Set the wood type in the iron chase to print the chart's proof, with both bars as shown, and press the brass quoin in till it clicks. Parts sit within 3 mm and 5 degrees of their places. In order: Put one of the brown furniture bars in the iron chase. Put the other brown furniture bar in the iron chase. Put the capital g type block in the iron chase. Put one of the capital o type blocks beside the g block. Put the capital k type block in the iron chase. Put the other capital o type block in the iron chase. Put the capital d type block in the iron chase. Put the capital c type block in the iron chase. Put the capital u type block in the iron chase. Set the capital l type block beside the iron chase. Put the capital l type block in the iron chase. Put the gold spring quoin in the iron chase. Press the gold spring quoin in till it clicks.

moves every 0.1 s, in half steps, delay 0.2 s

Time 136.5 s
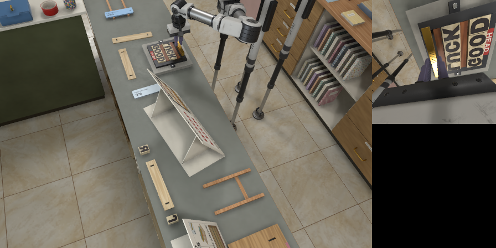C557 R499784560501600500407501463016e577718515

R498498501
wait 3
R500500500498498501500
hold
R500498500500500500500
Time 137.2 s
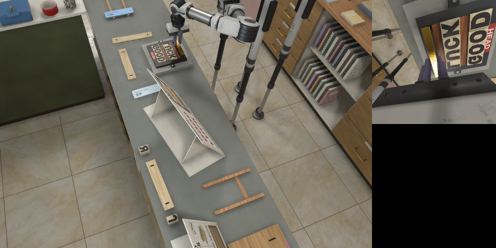C557 R498784562500600501407500463016e575718515

hold
hold
R500500500
R500504500
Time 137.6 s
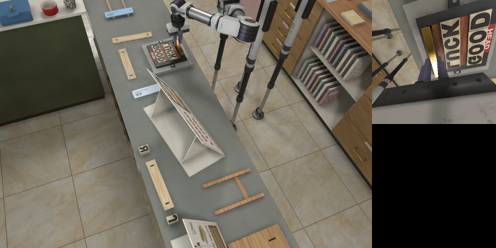C557 R498784562500600500407500462016e575718515

R500508500500502500500
R500510500
R499512498
R499512498
R500510500
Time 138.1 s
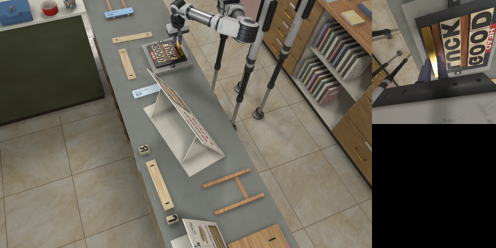C557 R498786562500600500407500463016e574718515

R496504499
R491502496
R488500495
hold
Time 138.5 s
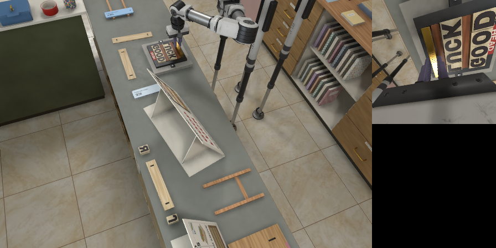C557 R497788562500600500407500463016e574719514

R498500499
R500502500
R500506500
R500508500
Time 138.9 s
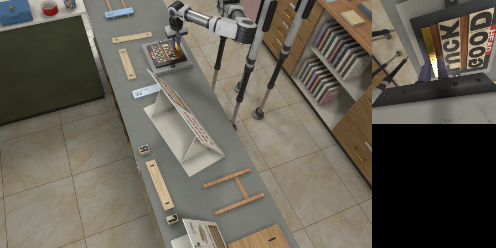C557 R496788561500600500407500463016e573719514

R502510499
R502510499
R502508499
hold
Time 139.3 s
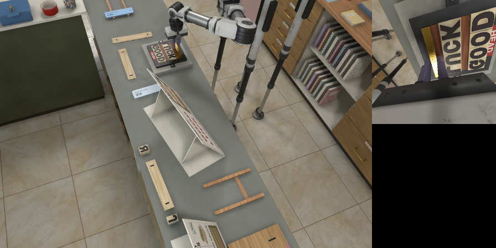C557 R496790561500600500407500463016e573720514

R500500500
hold
hold
R500500500500500500510
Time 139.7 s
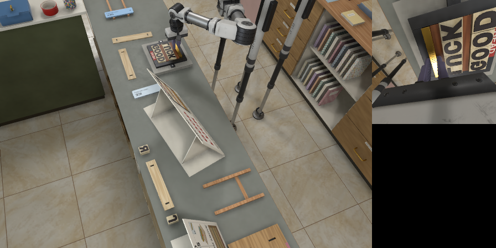C557 R496791561500600500407500463016e573720514

R500500500500500500505
hold
hold
hold
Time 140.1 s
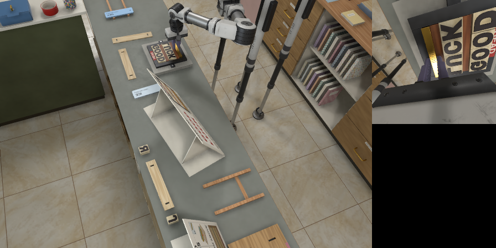C557 R496791561500600500407500463022e572720514

hold
R500498500
R500492500
R501488498
R505488490
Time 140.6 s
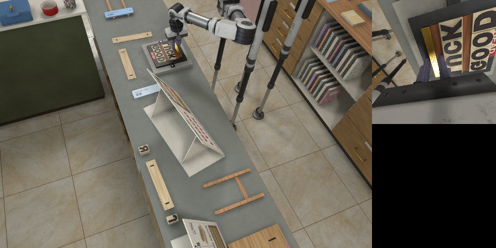C557 R496791561500600500407500463021e572720514

R506494486498500501486
hold
R501504498
hold
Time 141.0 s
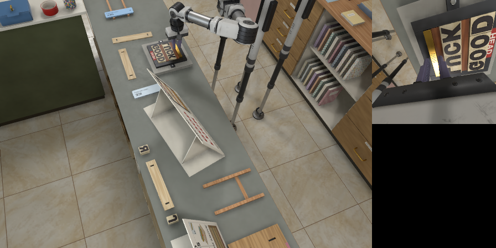C557 R497789559500600500407500463021e575719514

hold
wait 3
R500502500
R500508500
R500514500
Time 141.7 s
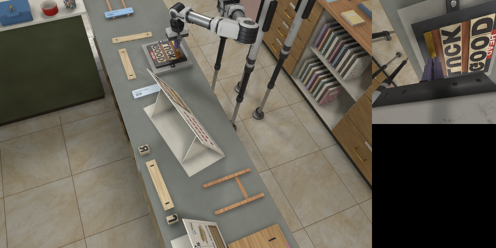C557 R497789559500600499407500463003e575719514

R500518500
R500520500
R500522500
R499522498
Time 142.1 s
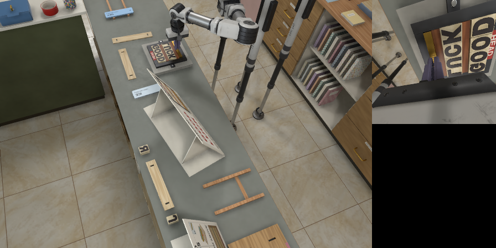C557 R497790559500600499407499463003e575720514

R499524498
hold
R499526498
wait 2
R499506498502500499500
R499484498
R499450498
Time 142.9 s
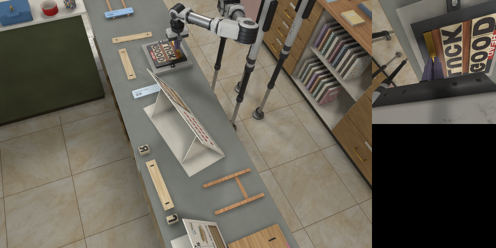C557 R497790559500600500407500463003e574720514

R500420500500500500540
R500414500500500500540
R498426501500500500540
R500454500500500500540
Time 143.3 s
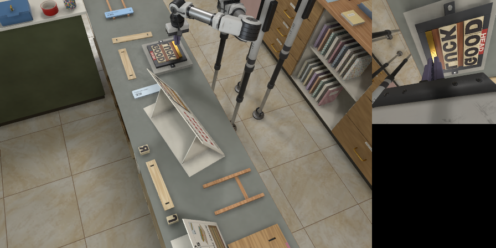C557 R497779559500600501407500463003e576716515

R500482500499500498540
R500498500499500498540
R500502500500500500540
R500502500500500500540
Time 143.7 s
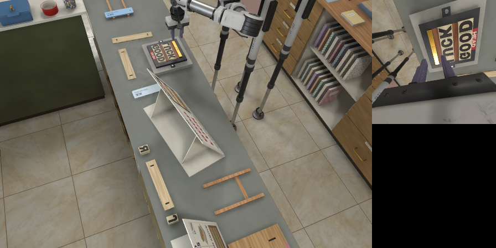C557 R497771559500600500407500463042e577712517

R500500500500500500540
R500500500500500500540
R500500500500500500537
hold
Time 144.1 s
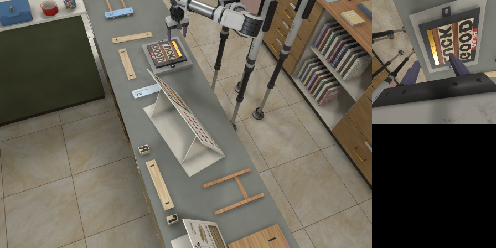C557 R497771559500600500407500463080e577712517

hold
hold
hold
hold
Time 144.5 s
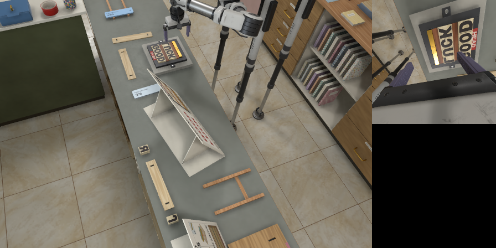C557 R497771559500600500407500463110e577712517

hold
hold
hold
hold
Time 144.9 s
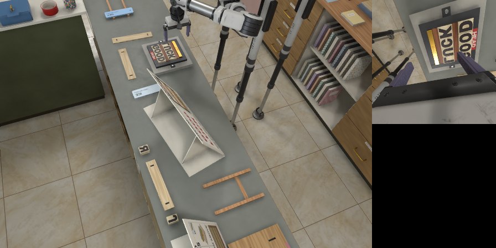C557 R497771559500600500407500463110e577712517

hold
hold
hold
hold
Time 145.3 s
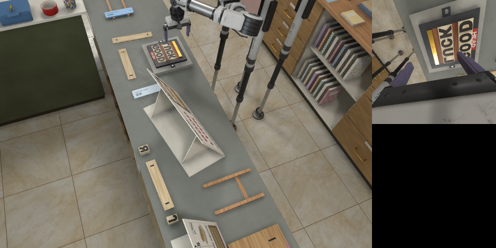C557 R497771559500600500407500463110e577712517

done
